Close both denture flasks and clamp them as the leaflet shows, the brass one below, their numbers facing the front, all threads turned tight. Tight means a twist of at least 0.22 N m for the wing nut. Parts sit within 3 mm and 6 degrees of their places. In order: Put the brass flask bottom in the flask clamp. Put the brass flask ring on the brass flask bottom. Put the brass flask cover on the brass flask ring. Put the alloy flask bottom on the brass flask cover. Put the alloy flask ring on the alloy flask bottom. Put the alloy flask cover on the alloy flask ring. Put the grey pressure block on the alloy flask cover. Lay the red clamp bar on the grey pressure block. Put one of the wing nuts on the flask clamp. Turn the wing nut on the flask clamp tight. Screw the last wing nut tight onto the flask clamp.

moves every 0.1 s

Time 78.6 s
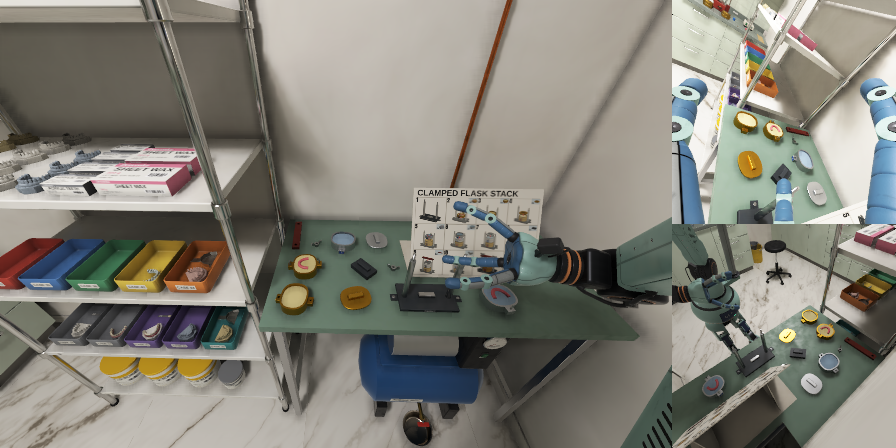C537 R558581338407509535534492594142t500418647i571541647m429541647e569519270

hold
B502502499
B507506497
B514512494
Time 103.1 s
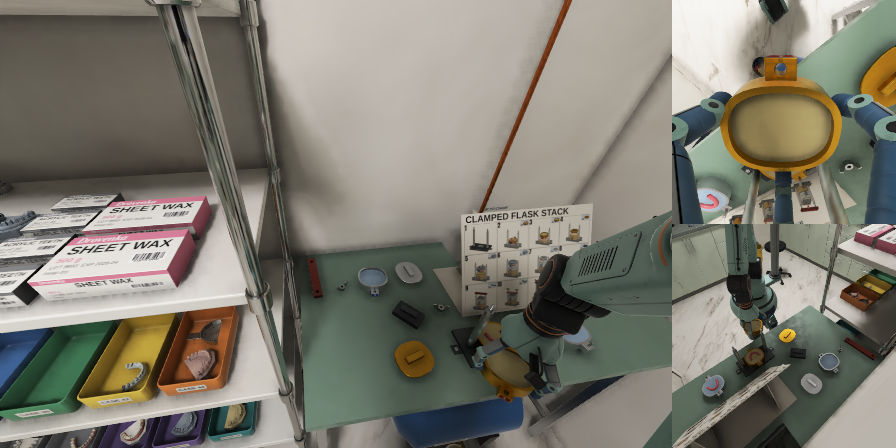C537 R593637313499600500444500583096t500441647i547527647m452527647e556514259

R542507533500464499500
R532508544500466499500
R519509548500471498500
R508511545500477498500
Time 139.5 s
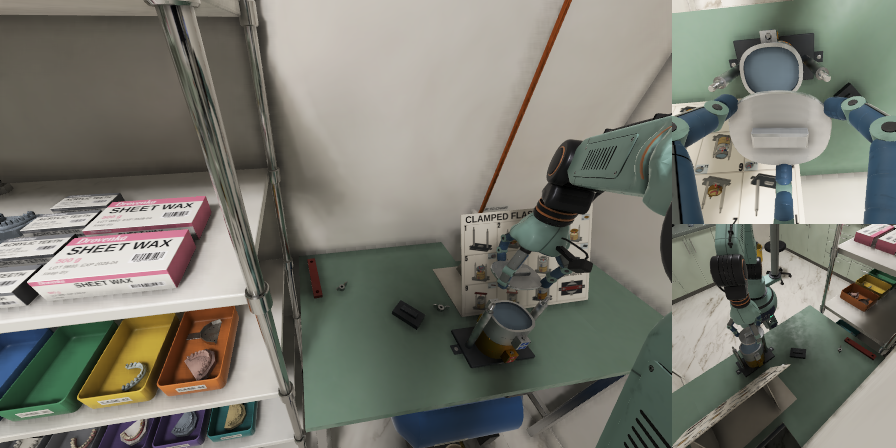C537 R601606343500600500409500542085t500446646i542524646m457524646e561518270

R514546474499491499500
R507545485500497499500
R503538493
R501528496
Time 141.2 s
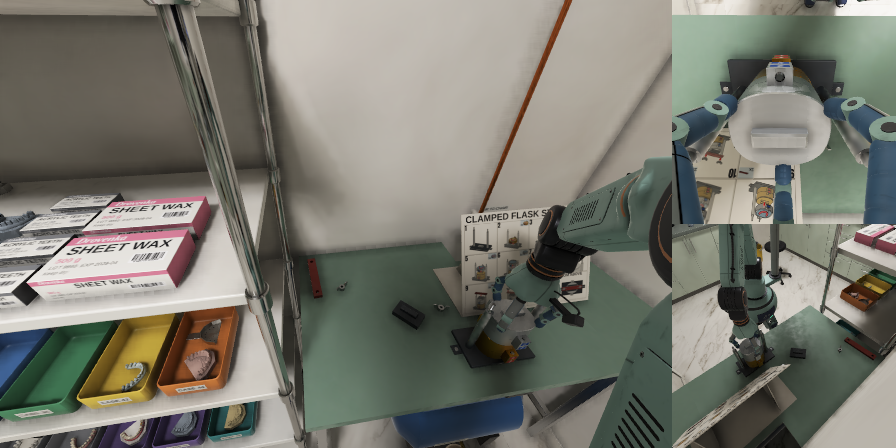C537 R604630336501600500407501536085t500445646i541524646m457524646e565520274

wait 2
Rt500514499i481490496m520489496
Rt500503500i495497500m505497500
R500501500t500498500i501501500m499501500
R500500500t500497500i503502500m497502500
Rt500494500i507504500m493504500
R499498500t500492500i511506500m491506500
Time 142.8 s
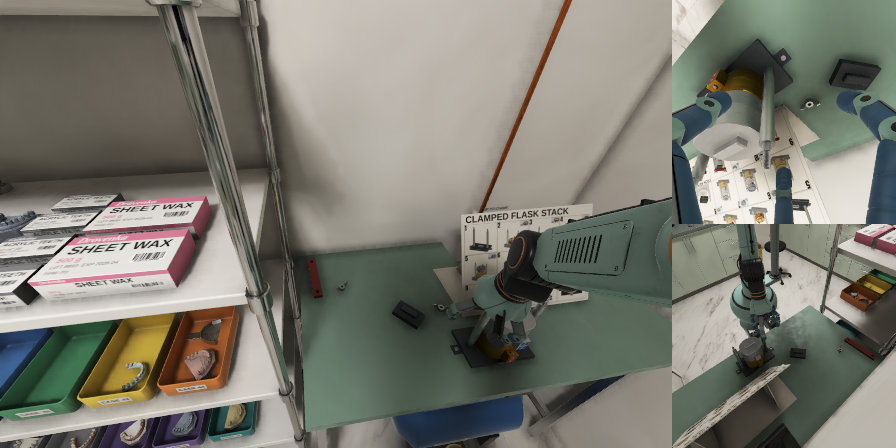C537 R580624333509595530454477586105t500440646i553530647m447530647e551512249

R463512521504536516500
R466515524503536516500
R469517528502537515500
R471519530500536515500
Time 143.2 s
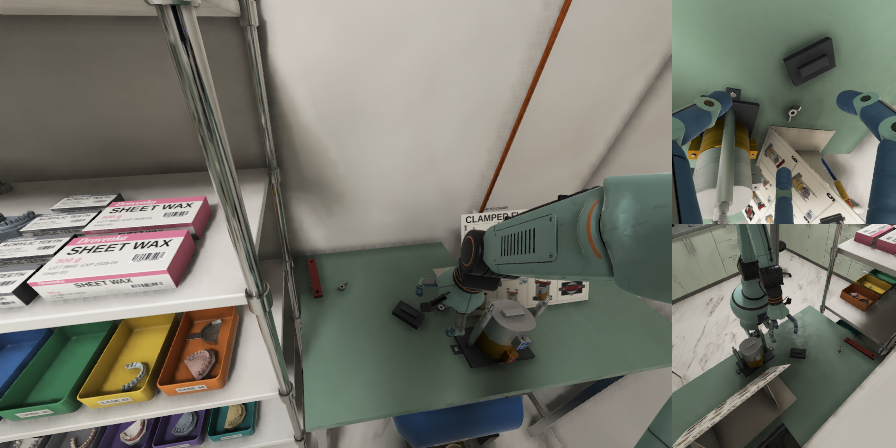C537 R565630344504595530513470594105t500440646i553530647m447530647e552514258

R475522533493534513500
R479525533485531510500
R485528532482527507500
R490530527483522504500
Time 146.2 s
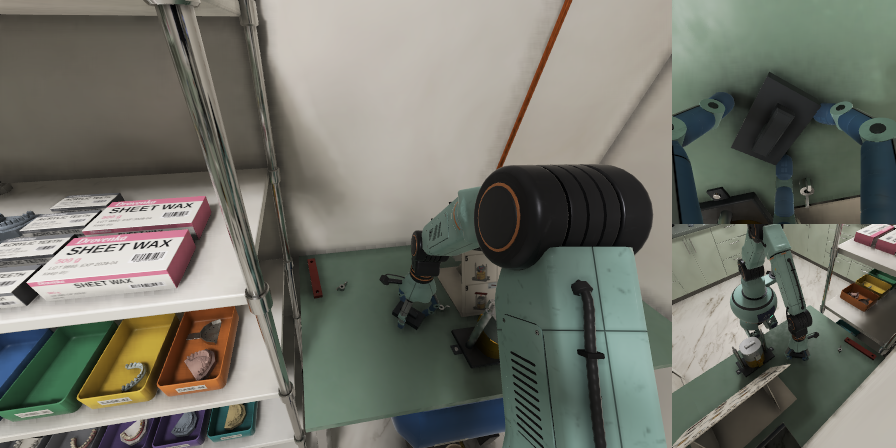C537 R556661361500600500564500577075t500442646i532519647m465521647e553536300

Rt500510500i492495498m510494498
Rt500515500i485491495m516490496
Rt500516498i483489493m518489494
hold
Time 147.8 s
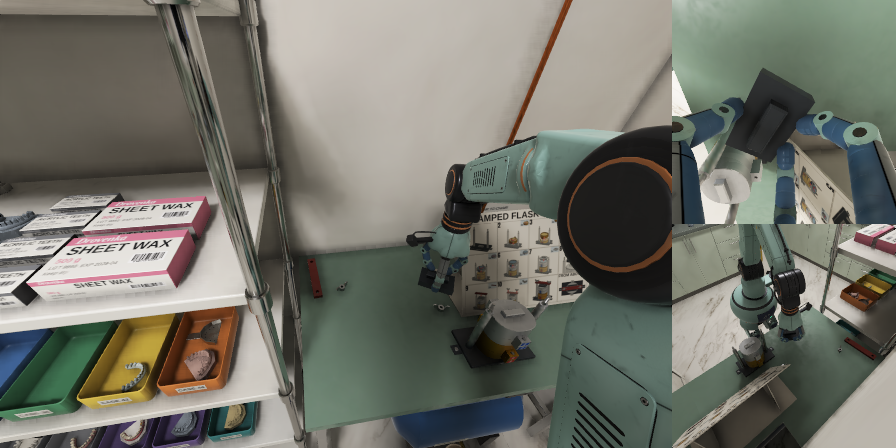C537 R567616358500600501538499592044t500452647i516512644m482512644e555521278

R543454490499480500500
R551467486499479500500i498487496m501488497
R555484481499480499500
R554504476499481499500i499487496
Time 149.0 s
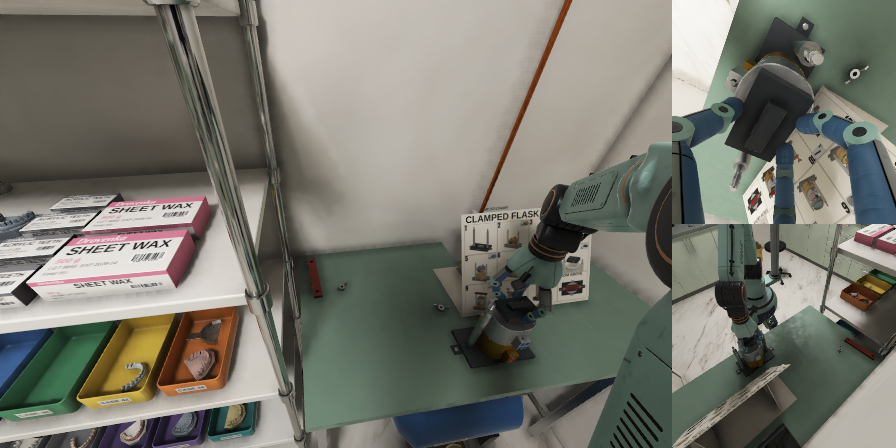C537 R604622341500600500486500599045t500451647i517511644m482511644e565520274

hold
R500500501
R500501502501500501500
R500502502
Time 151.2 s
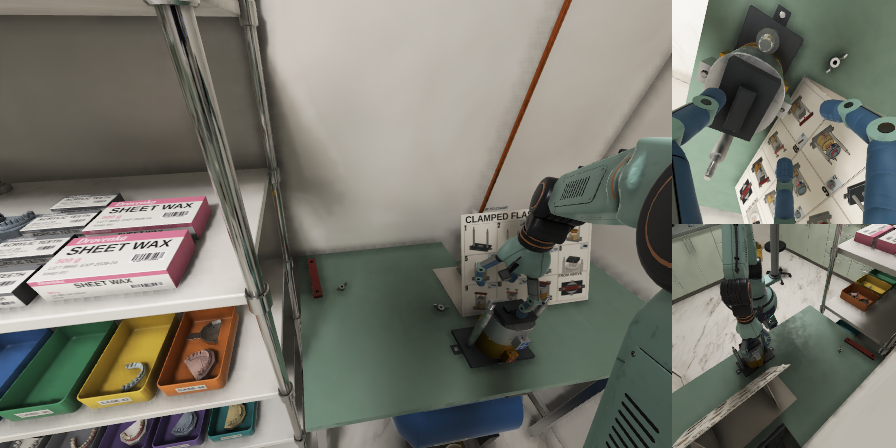C537 R600619351503600509489491599094t500432646i542525647m458525647e564520275

R468476539520509495500t500504500i508504500m492504500
R462482536524512497500t500510500
R456487533525514502500t500511500
R452491530522515506500t500508500i501500500
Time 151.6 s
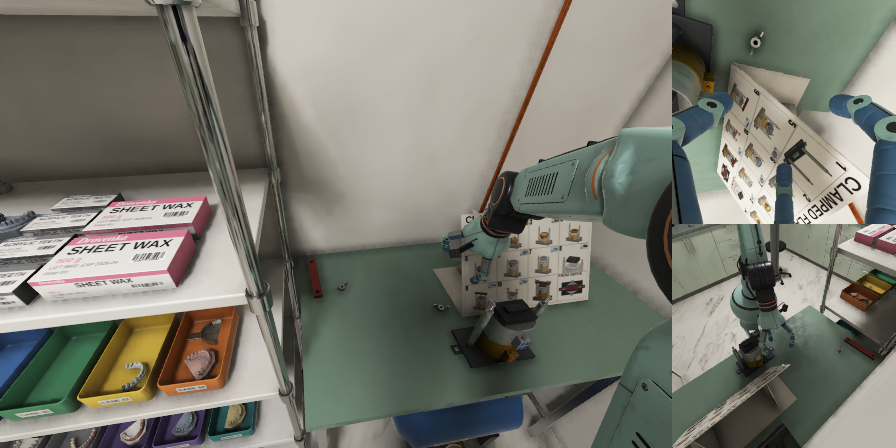C537 R583611367509591540507459591094t500443646i547527647m453527647e556516267

R448496526515516510500
R444501523510517515500
R442506520506517517500
R443509516503517518500
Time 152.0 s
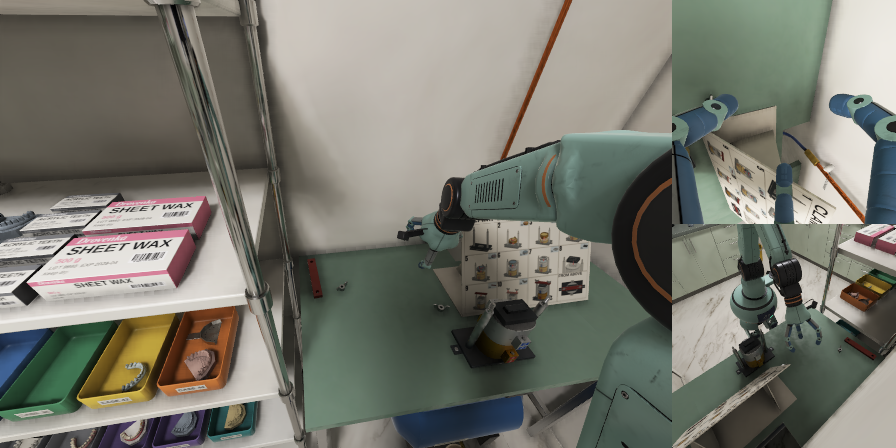C537 R558612377503587550538453579093t500445646i547527647m453527647e552517268

R442512514501518518500
R442515512500519518500
R443518511499518518500
R444521510499518518500
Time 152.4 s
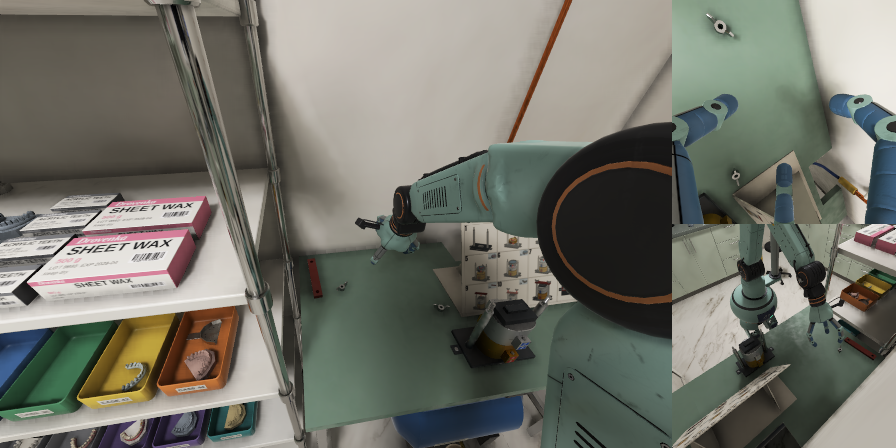C537 R536617382495586550566465566093t500445646i547527647m453527647e548520275

R445524511496518517500
R445526511492518515500
R447528513485517510500
R450528514479516506500
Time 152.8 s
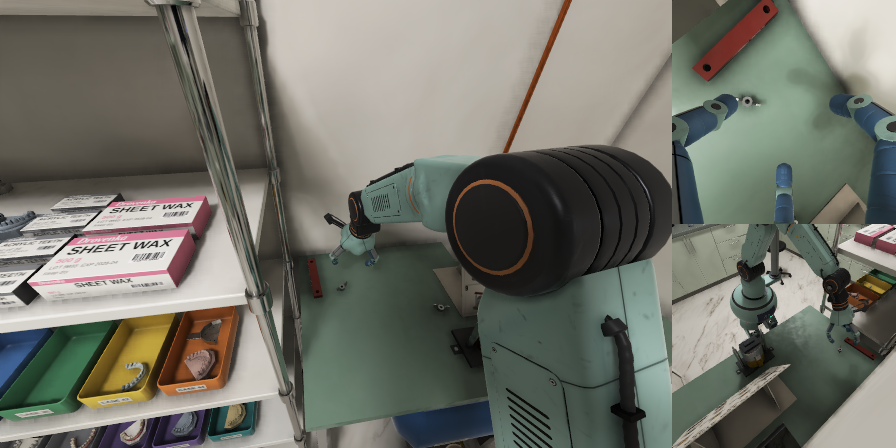C537 R510630387491593537588491546093t500445646i547527647m453527647e539528288

R452530516476516502500
R455532518476515498500
R460532518480513496500
R468529517486510497500
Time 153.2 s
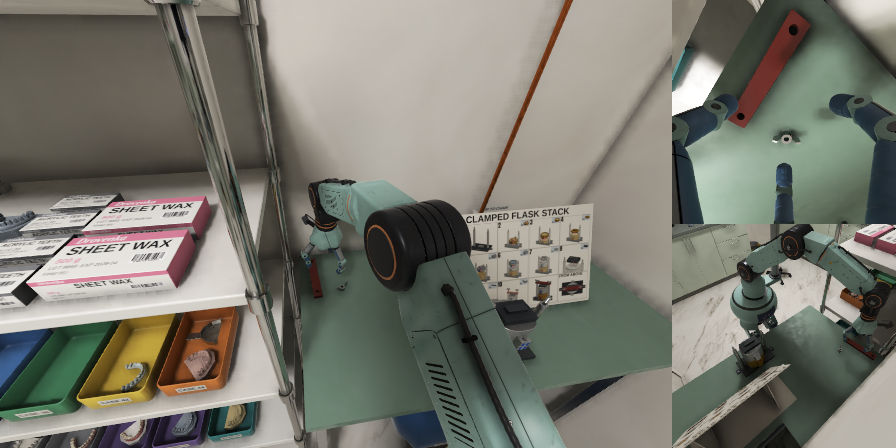C537 R493642392498600508596500528093t500445646i547527647m453527647e526553310

R478525513492507498500
R487521509496504499500
R494512505
hold
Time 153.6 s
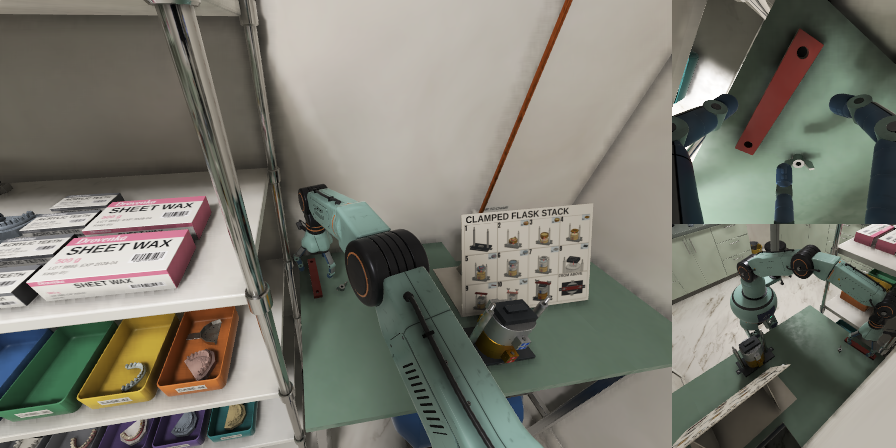C537 R487651396500600500598500521093t500445646i547527647m453527647e520572318

hold
hold
hold
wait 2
R500499501
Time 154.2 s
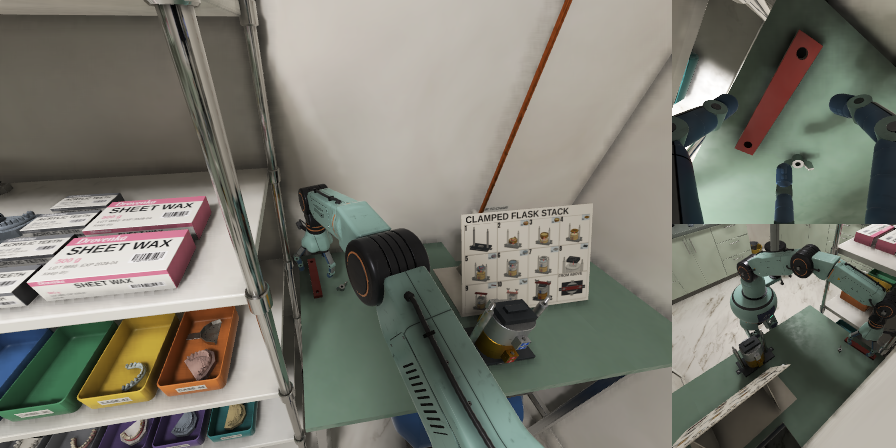C537 R486651396500600500598500522093t500445646i547527647m453527647e520571318

hold
hold
hold
R500512499t500503500i495498500m504497500
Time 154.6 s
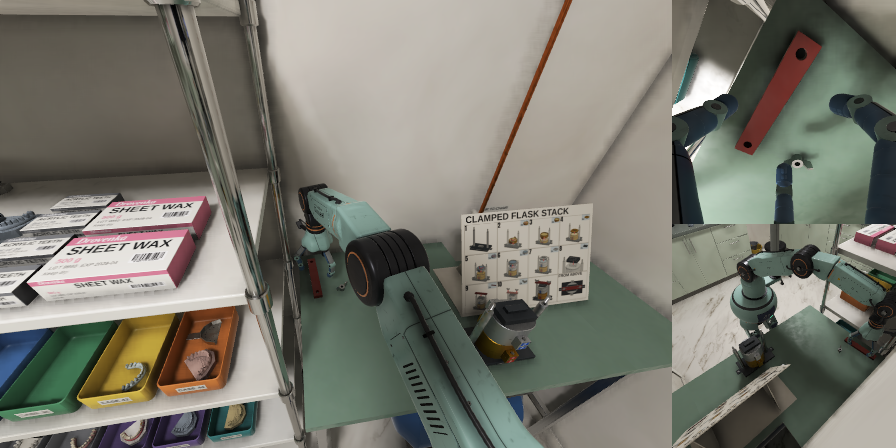C537 R486651397500600500598500522093t500445646i547527647m453527647e520572318

R500523498500501500500
R501524498t500503500i495498500m504497500
R501518498t500505500i496497500m504498500
R500512498t500505500i496497500m504498500
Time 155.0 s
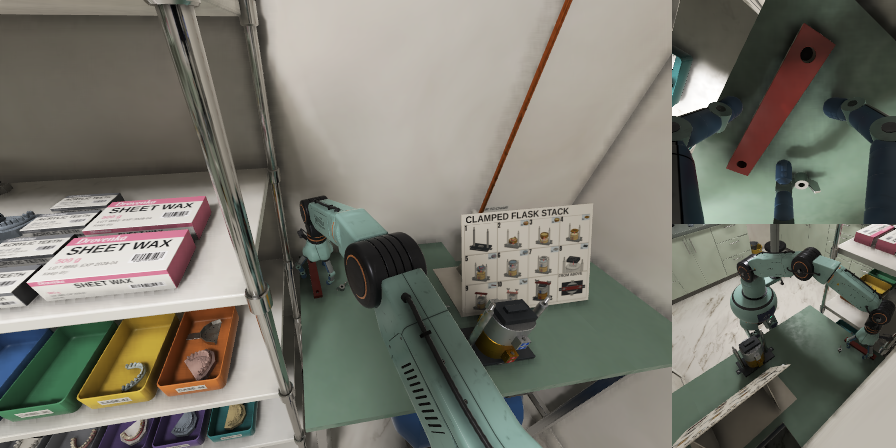C537 R487661396500600500598500521081t500451646i541524647m458524647e519574319

R500507499t500505500i496497500m504498500
R500503500t500505500i496498500m504498500
Rt500505500i496498500m504498500
R500500500t500505500i496498500m504498500
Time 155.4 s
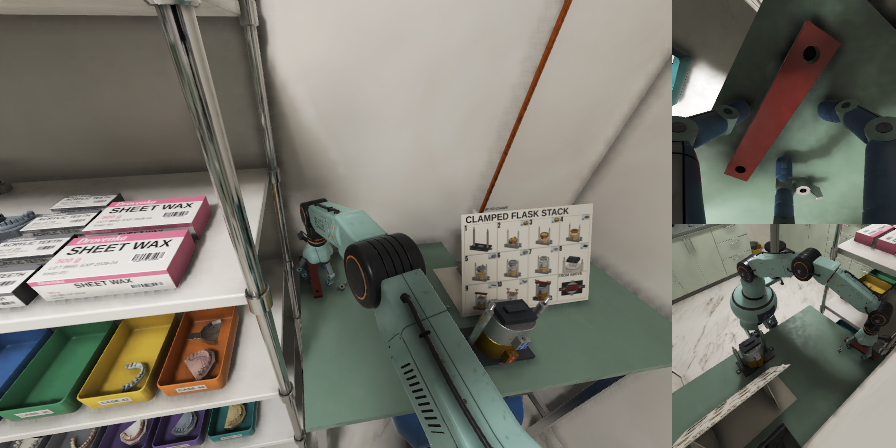C537 R487662395500600500598500521070t500457646i537521647m463521647e519574319

Rt500505500i496498500m504497500
Rt500505500i496498500m504497500
Rt500505500i496497500m504497500
Rt500505500i496497500m505498500
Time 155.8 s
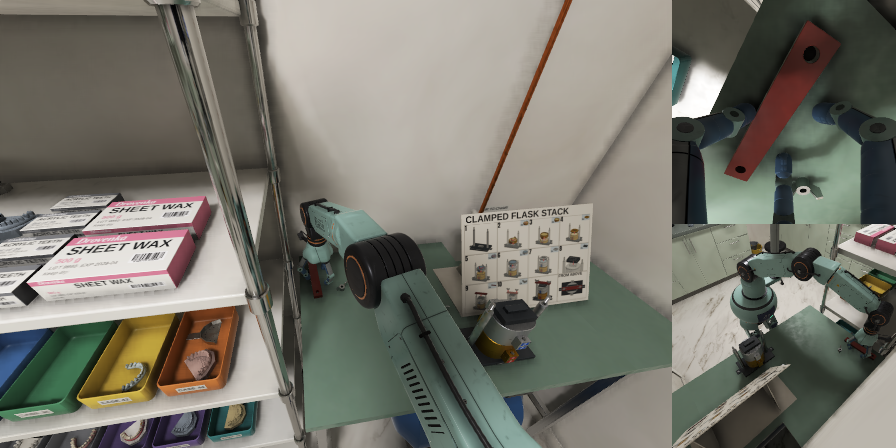C537 R487662395500600500598500521060t500462646i533519647m467519647e519574319

Rt500499500i496497500m505498500
Rt500499500i495498500m505498500
Ri495498500m504497500
Ri495498500m504497500
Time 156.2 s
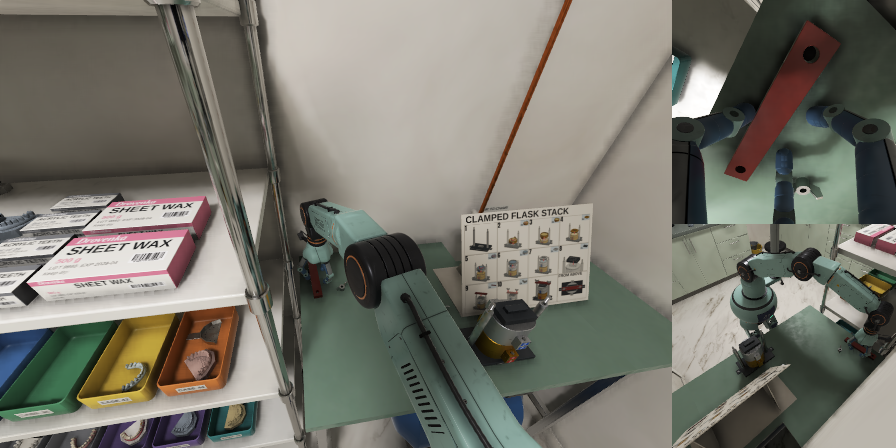C537 R487662396500600500598500521051t500462647i527516647m473516647e519574319

Ri496497500m504497500
Ri496497500m505498500
Ri496497500m505498500
Ri496498500m505497500
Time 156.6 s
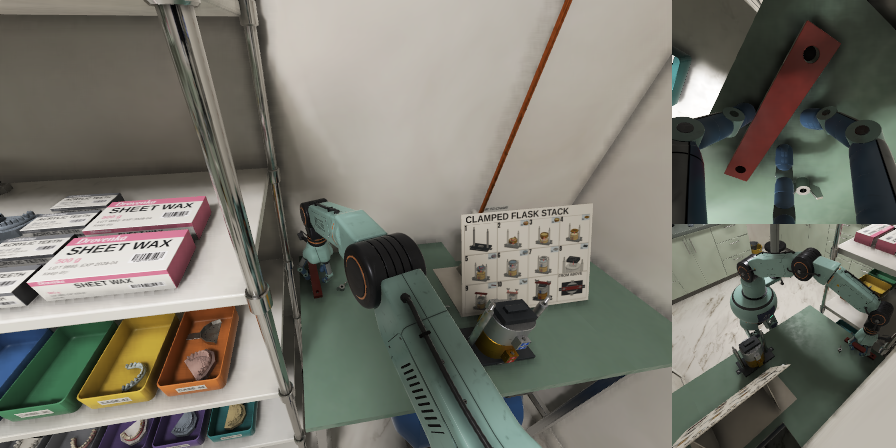C537 R487662396500600500598500521043t500462647i522512647m478513647e519574319

Ri495498500m504497500
Ri495498500m504497500
Ri496497500m505497500
Ri496497500m505497500
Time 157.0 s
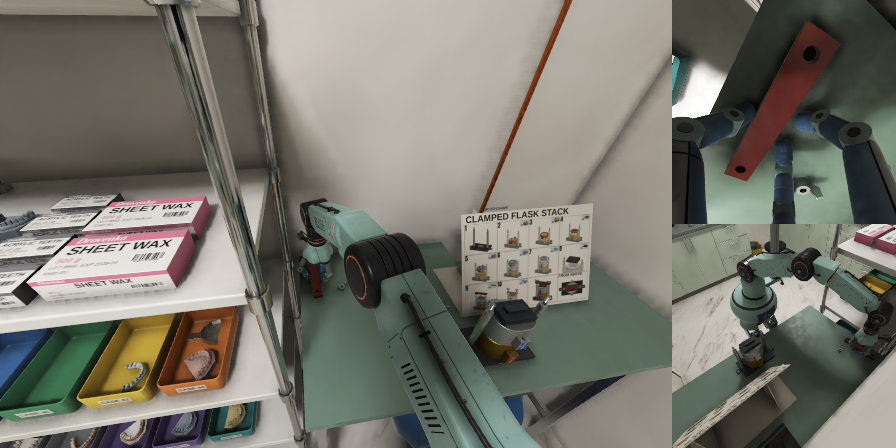C537 R487662396500600500598500521035t500462647i517510647m484509647e519574319

Ri495497500m505497500
Ri495497500m505497500
Ri495497500m505497500
Ri495497500m505497500
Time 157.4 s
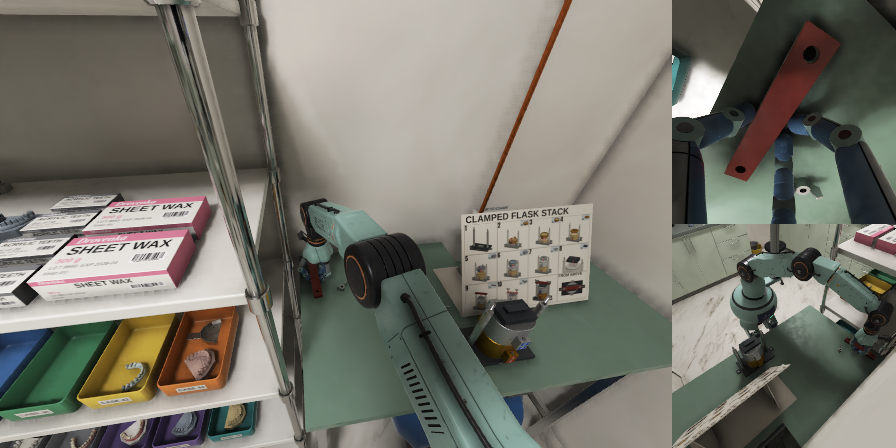C537 R487662396500600500598500521026t500462647i511506647m489506647e519574319

Ri495497500m505497500
Ri495497500m505497500
Ri495497499m505497499
Rt500504499i495497496m505497496
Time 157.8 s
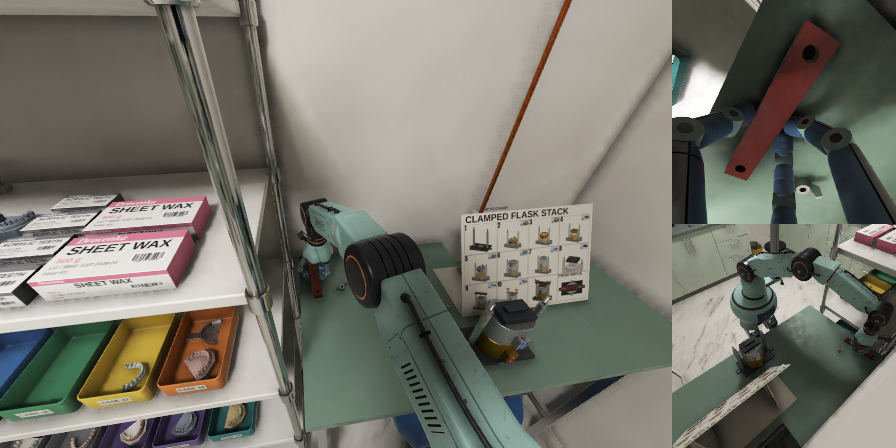C537 R487662396500600500598500521020t500462647i507504647m493504648e519574319

Rt500511497i488493491m512493491
Rt500517495i482490486m519489486
Rt500517495i481490486m519489486
Rm519489486
Ri482490487
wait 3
R506490496500498500500
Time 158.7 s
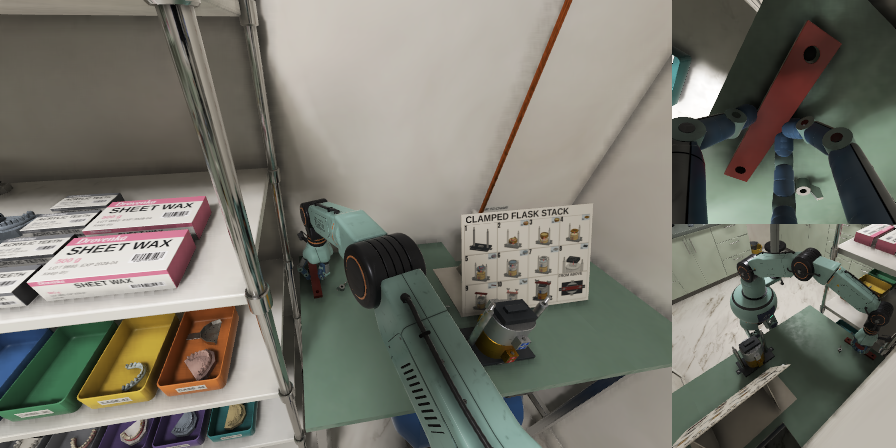C537 R487662395500600500598500521016t500464646i506503645m495503646e519574319

R515480491500496500500
R527471484500492500500
R538466478499488500500
R544464475499485500500
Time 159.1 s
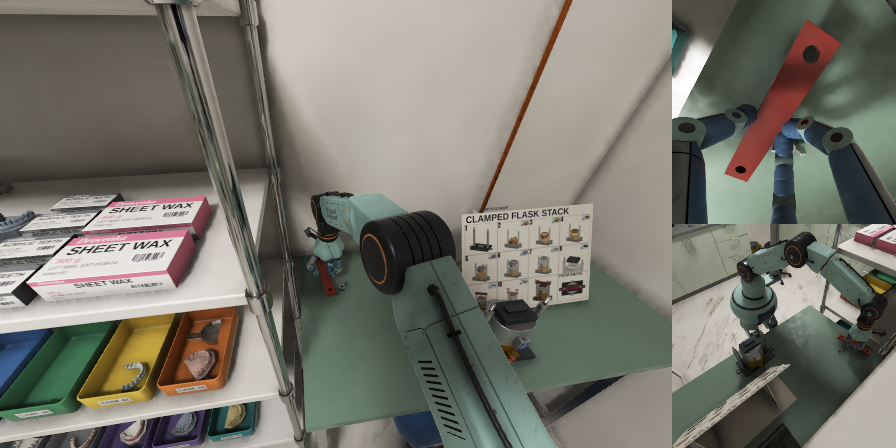C537 R498651389500600500595500532016t500464646i506503645m495503646e526557313

R548466474499483500500
R551467475499481500500t500516495
R551469478499480500500
R552471481499479500500
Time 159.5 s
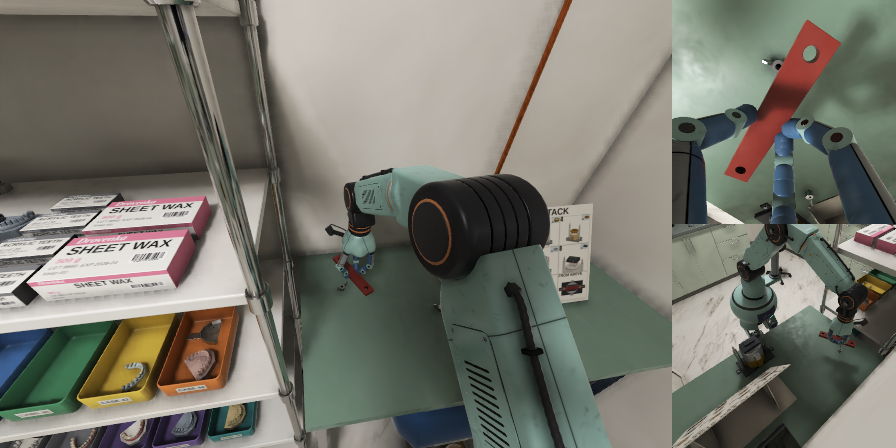C537 R516639380500600500584500554016t500464646i506503645m495503646e538539301

R554472483499477499500
R555474484499477499500
R555475484499477500500
R555477483499477500500
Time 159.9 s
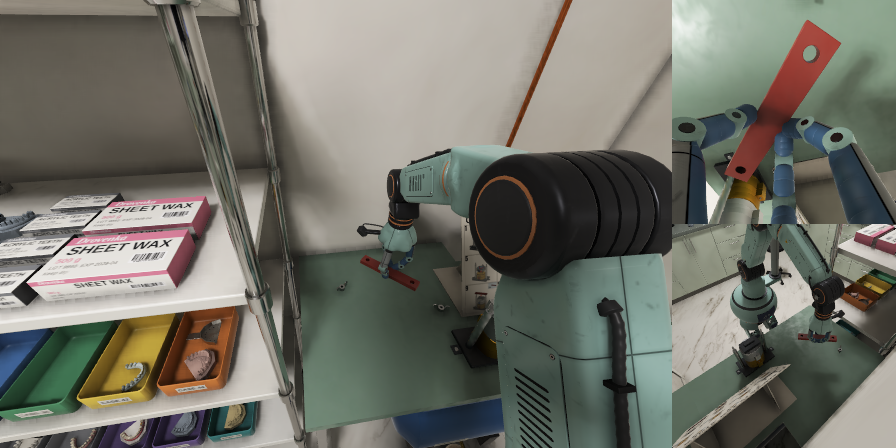C537 R543627371500600500558500581016t500464646i506503645m495503646e548529291

R556478481500476499500
R555480478499477499500
R555481475499478500500
R554482474499479500500
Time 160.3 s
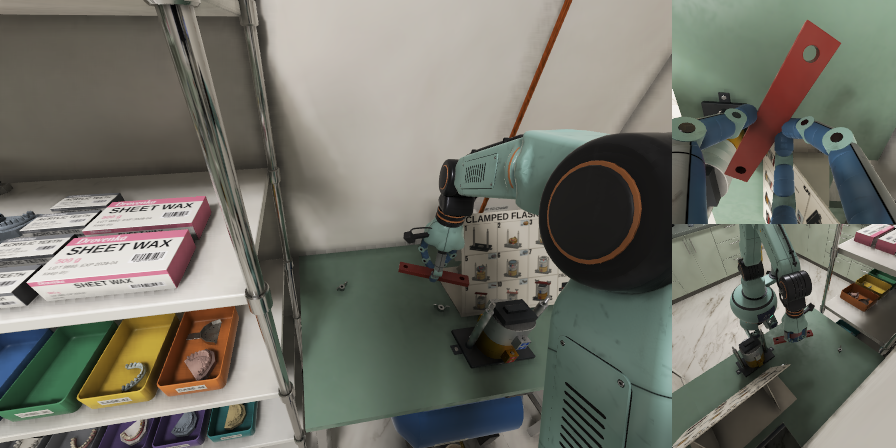C537 R567618362500600500527500596016t500464646i506503645m495503646e555523282

R554482473499479499500
R553484472499481499500
R552485470499483499500
R546488472499487499500
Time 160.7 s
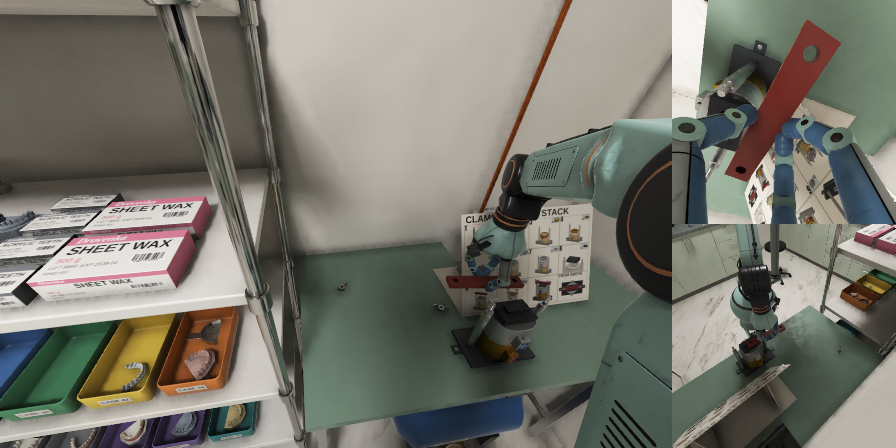C537 R590611350500600501498499600016t500464646i506503645m495503646e560519273

R539492476499490499500
R528499483499493500500
R519503489499496500500
R509503495499498499500
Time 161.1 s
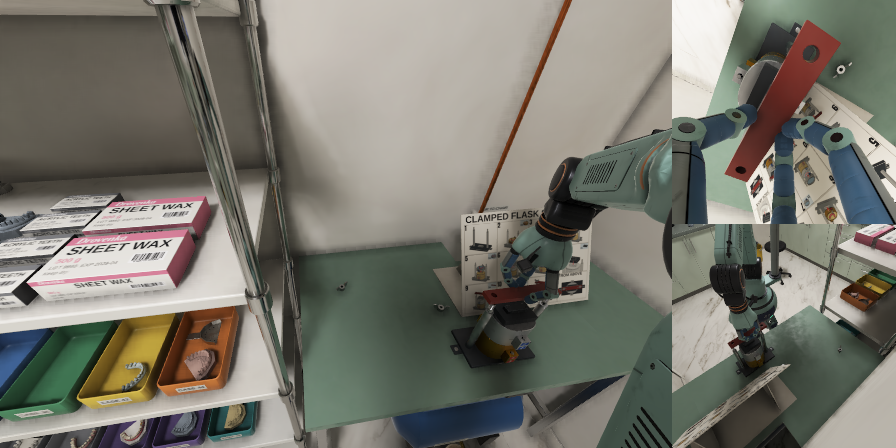C537 R603611342500600500487500599016t500464646i506503645m495503646e563518270

R503500498
hold
hold
R500499500
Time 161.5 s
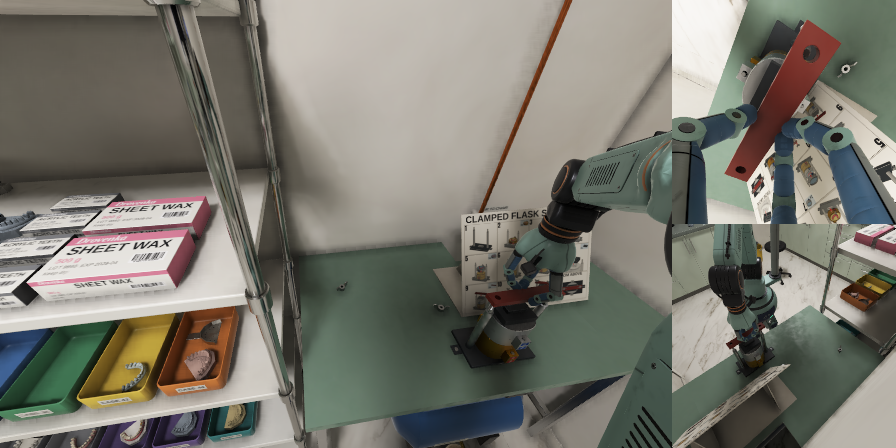C537 R604611341501600500486500599016t500464646i506503645m495503646e563518270

R500501500
R500504500500501501500
R501505500
R501504500
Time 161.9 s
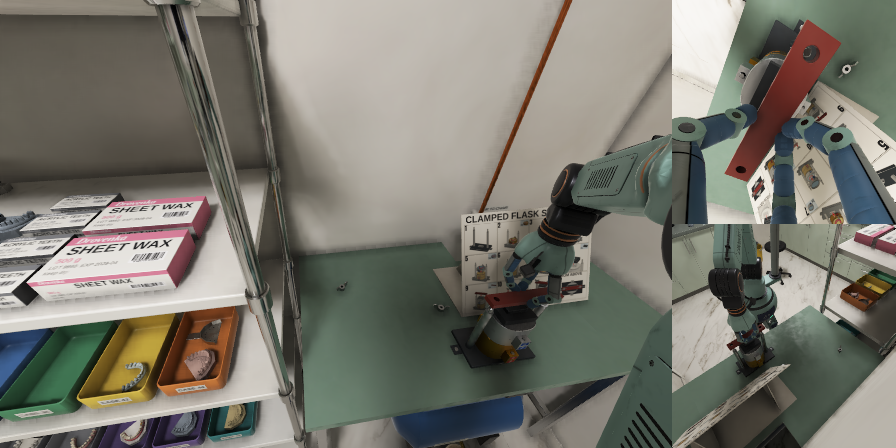C537 R604613341500600500487500599016t500464646i506503645m495503646e563518271

R500503500
R499504500
R500504500
R500504500
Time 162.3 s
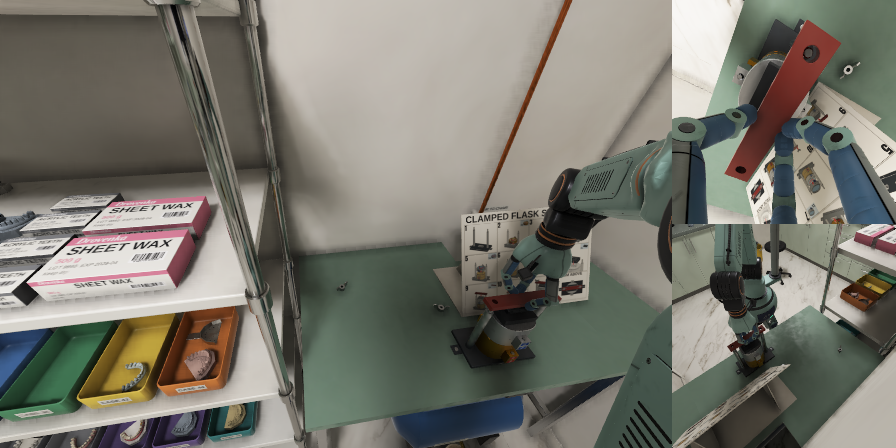C537 R604615341500600500487500599016t500464646i506503645m495503646e564519272

R500504500
R499504500
R500503500
R500504500
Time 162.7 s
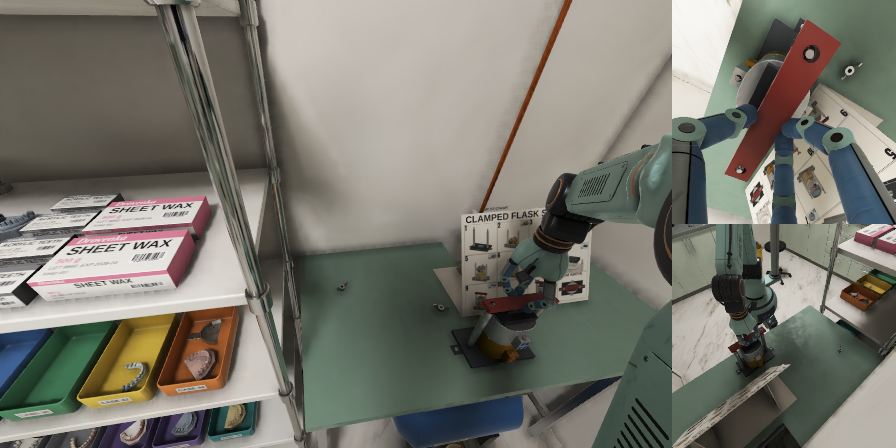C537 R604617341500600500487500599016t500464646i506503645m495503646e564519273

R500504499
R500504499
R500504500
R500504500
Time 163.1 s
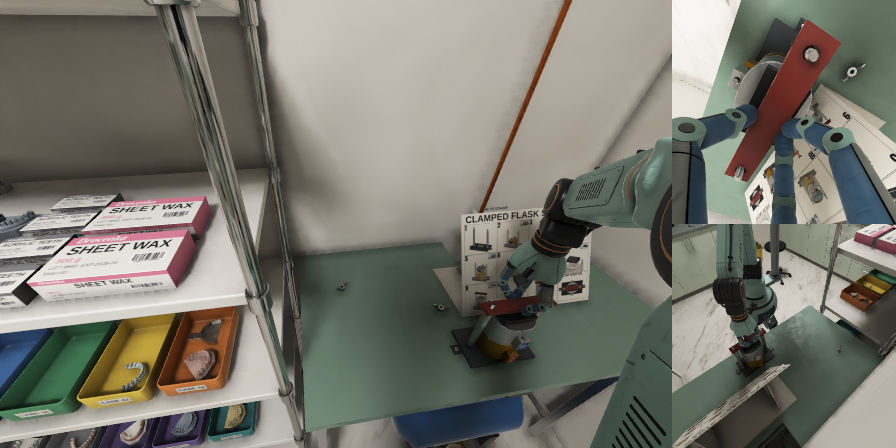C537 R604620341500600500487500599016t500464646i506503645m495503646e565520273

R500504500
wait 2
R500501500t500510498i488493493m512493493
Rt500502500i498499499m502499499
R500500500t500498500i501501500m499501500
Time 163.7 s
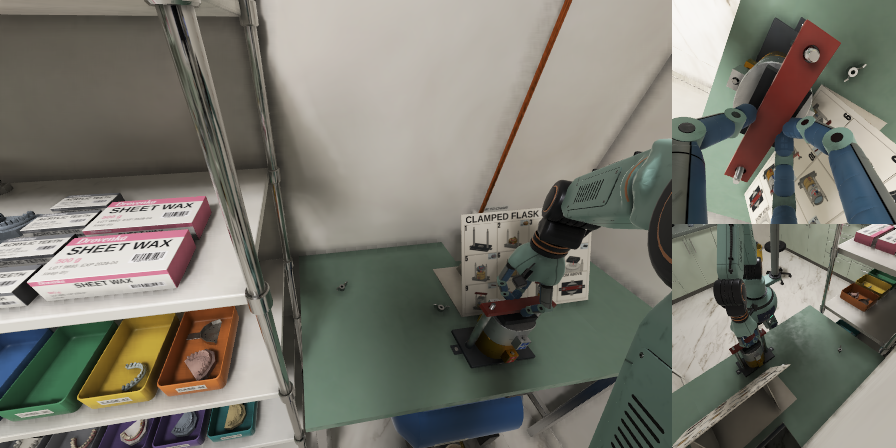C537 R604621341500600500487500599018t500463646i506504646m494504646e565520274

R500500500t500496500i503502500m497502500
R500499500t500492500i510505500m490505500
R499498500501500500500t500485500i524514500m476513500
R495492505502500499500t500491500i523513500m476513500
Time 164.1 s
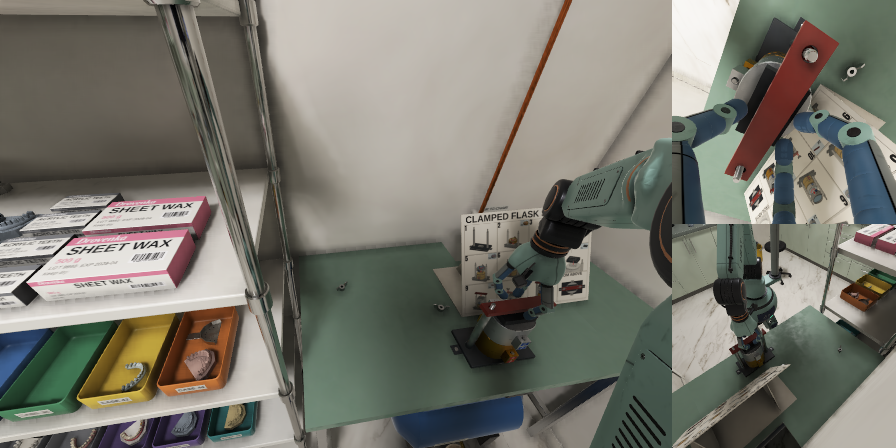C537 R604620341500600500487500599039t500454646i516509646m484509646e564520273

R490486512504499498500t500499500i516509500
R479482522510498496500t500506500
R467480530517496494500t500509500m497502500
R459484533523494493500t500509500
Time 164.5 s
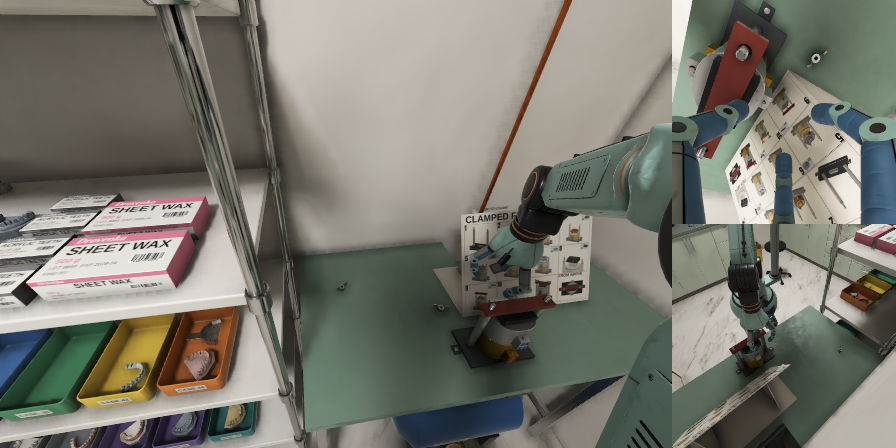C537 R593612353507598519482482597062t500457646i532518646m467519646e559517268

R455490533525493494500
R451496532521492496500
R449502531515491499500
R447508528508490501500
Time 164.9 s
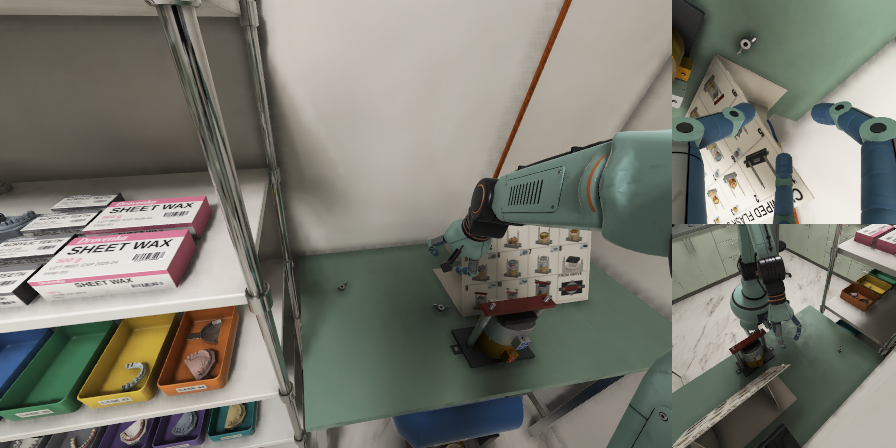C537 R572611367508589546469459586060t500462647i532518646m467519646e553515262

R446514525503489501500
R445519521502489501500
R445523518501489502500
R445527514501489502500
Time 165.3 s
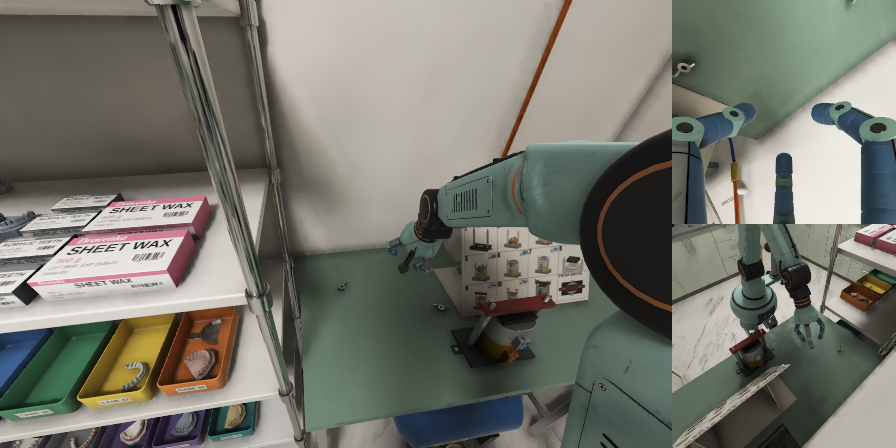C537 R548619376499588548457457579060t500462647i532518646m467519646e551518271

R445530512500489501500
R447532511493490500500
R449534510486491499500
R452535511479492497500
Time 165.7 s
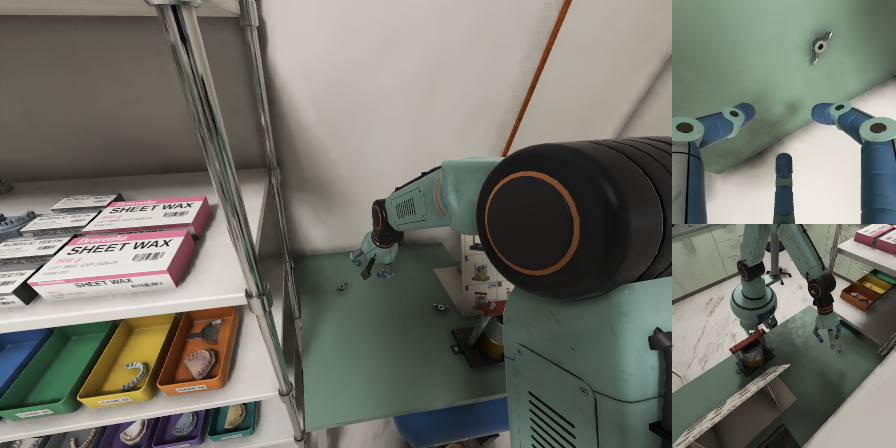C537 R525633380495594534445469578060t500462647i532518646m467519646e544525285

R455534511475493496500
R460533510477494496500
R467531509482496496500
R477527507489497497500
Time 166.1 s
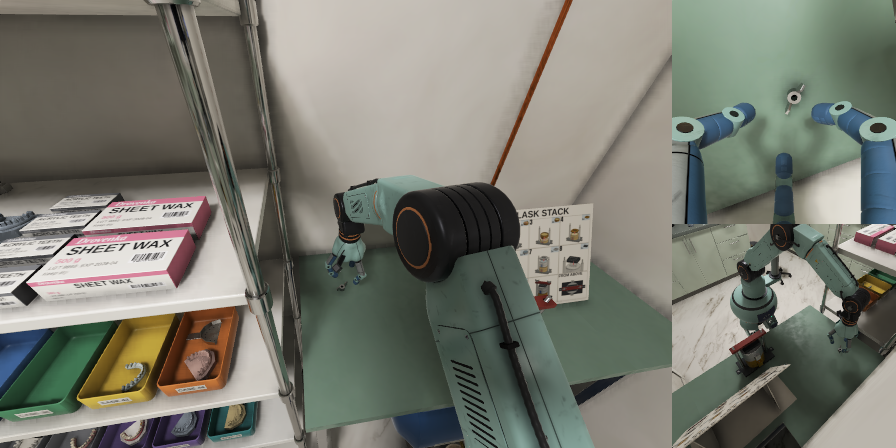C537 R509648384500600503438498579060t500462647i532518646m467519646e533545305

R486522505495498499500
R494512502
hold
hold
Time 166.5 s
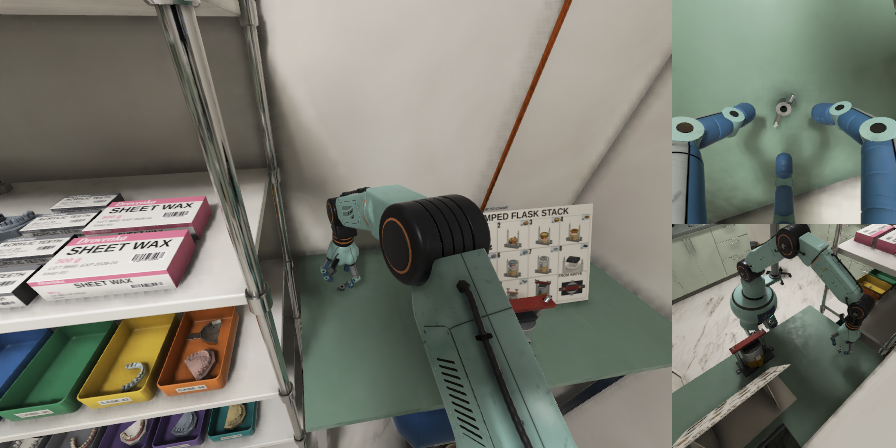C537 R506652384500600500437500578060t500462647i532518646m467519646e530551310

hold
hold
R500508499t500505500i496498500m504498500
R500516498
R500517498500499500500t500505500m504498500
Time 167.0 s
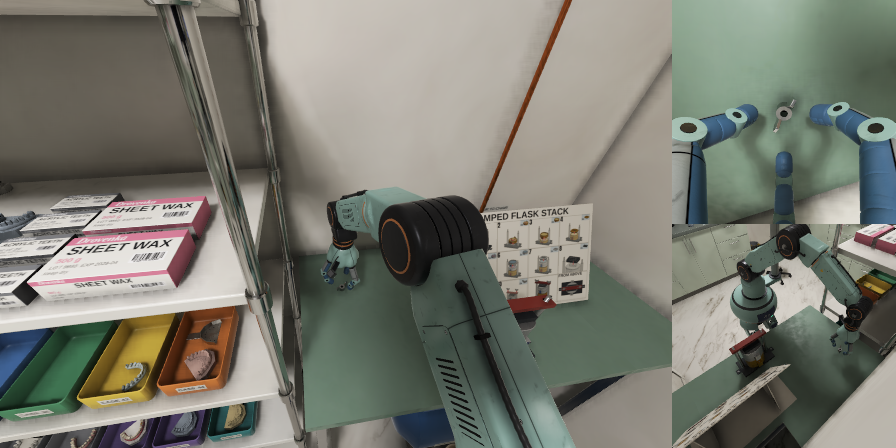C537 R506654384500600500437500578055t500465647i531518646m469518646e530552311

R499514498t500505500i496498500m504498500
R499511498t500505500m504498500
R500509499t500505500i497498500m503498500
R500506500t500505500i497498500m503498500
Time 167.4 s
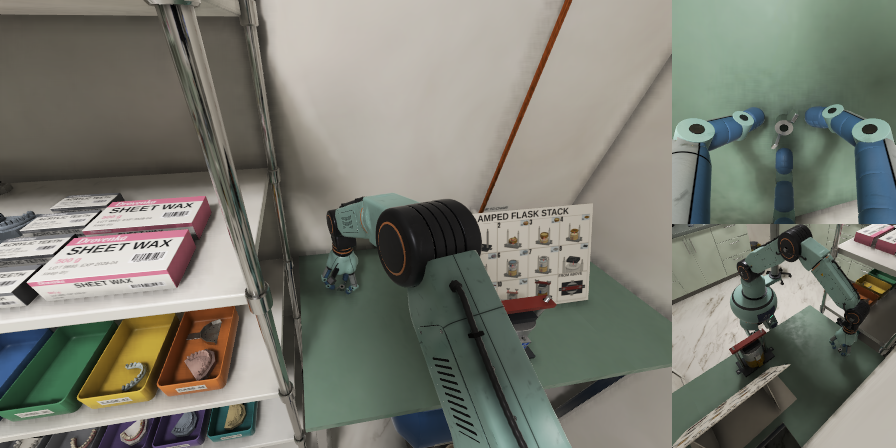C537 R506661383500600500437500577043t500472646i526515646m474515646e529554312

R500503500t500505500i497498500m503498500
R500502500t500505500i497498500m503498500
Rt500505500i497498500m503498500
Rt500505500i497498500m503498500
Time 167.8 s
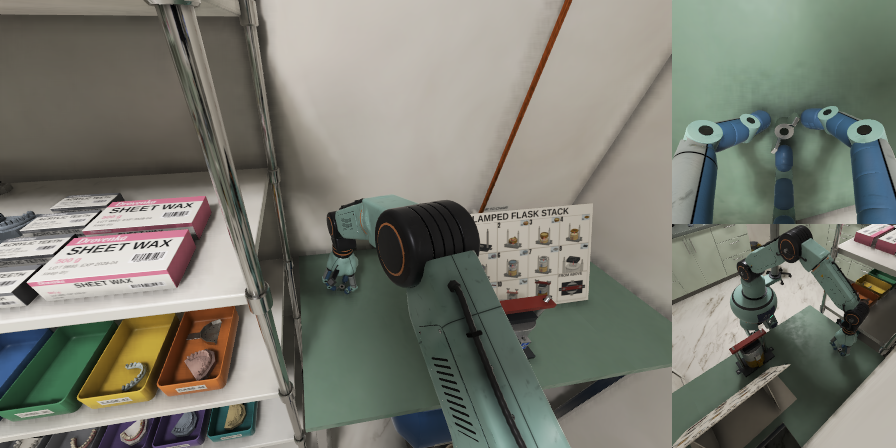C537 R506662383500600500437500577034t500478646i523513646m477513646e529555312

Rt500505500i497498500m503498500
Rt500505500i497498500m501500500
Rt500505500i497498500m499501500
Rt500505500i501501500
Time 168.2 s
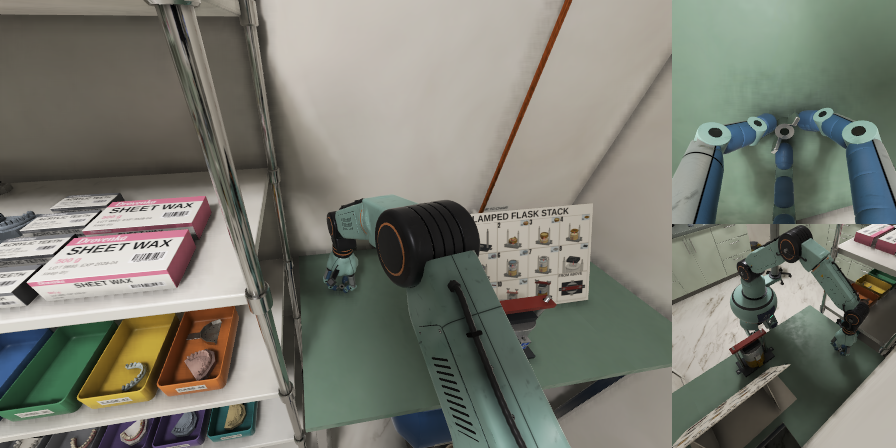C537 R506662383500600500437500577025t500484647i519511646m479512646e529555312

Rt500505500
Rt500501500i500501500
Rt500503498i493496498m506496498
Rt500507495i488493495m511493495
